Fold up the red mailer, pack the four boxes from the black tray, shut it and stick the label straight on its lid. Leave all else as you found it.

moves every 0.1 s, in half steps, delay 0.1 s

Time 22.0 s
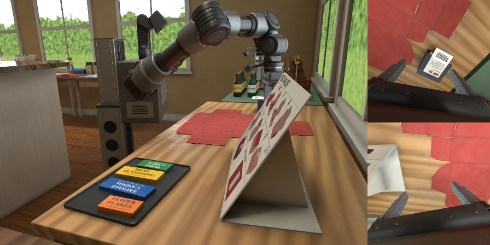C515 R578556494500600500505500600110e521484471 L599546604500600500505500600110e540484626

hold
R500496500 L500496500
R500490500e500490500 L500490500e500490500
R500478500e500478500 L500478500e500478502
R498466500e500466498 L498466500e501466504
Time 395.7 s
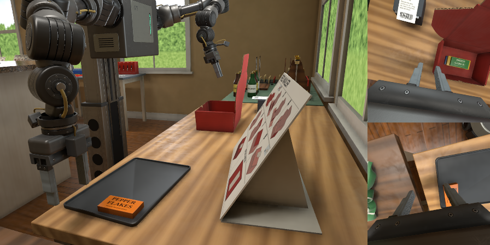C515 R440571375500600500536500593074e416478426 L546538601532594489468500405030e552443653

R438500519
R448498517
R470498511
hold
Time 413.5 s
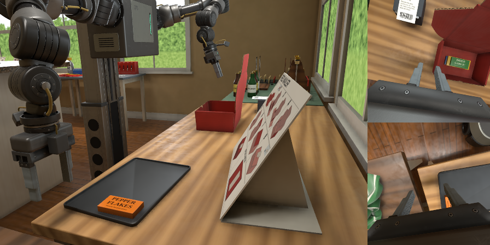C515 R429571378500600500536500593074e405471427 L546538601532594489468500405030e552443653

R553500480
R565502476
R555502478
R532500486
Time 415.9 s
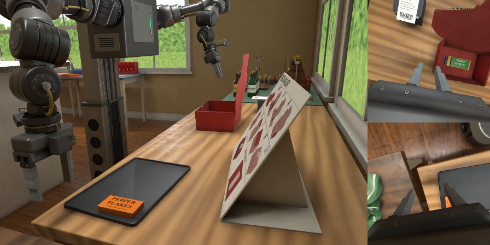C515 R430571378500600500536500593074e405471427 L547539601532594489468500405030e552443653

R551500481
R565500476
R557500480
R532500488
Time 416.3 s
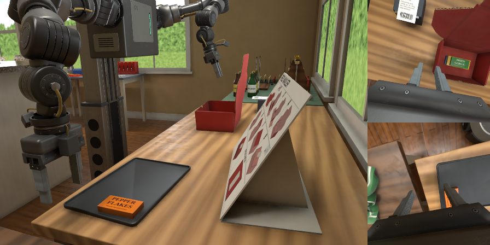C515 R439571375501600500536500593074e418476426 L546538601532594489468500405030e552443653

hold
hold
hold
hold
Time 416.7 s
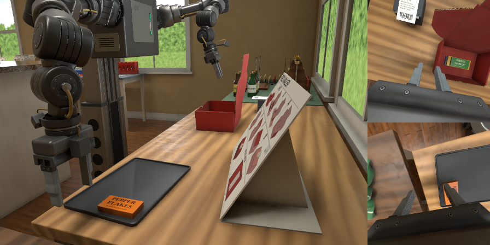C515 R441571374500600500536500593074e420476426 L546538601533594489468500405030e552443653

R475500508
R447500520
R433498524
R441498523
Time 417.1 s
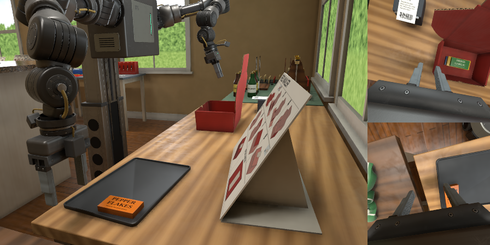C515 R435571376500600500536500593074e410473426 L547539601532594489468500405030e552443653

R466498514
hold
R502500500
hold
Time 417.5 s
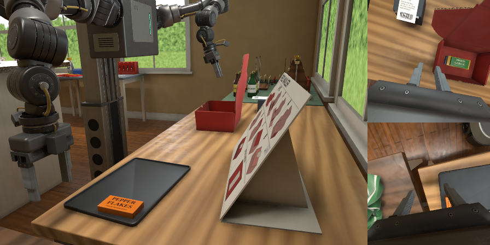C515 R429571378500600500536500593074e405471427 L546538601533594489468500405030e552443653

R498500500
R511500496
R538500487
R559500479
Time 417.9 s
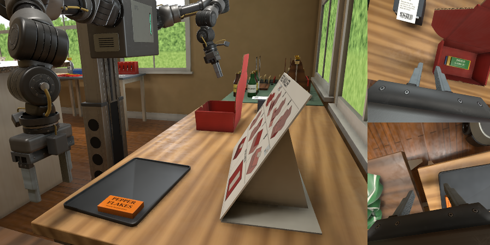C515 R431571378500600500536500593074e408473426 L546538601533594489468500405030e552443653

R563500479e574520495
R546500484
R521498492
hold
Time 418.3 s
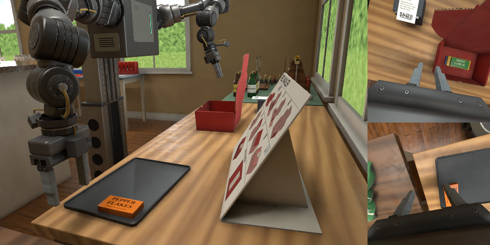C515 R441571374500600500536500593074e420476426 L547539601532594489468500405030e552443653

hold
R500500500
R496500501
R471500511
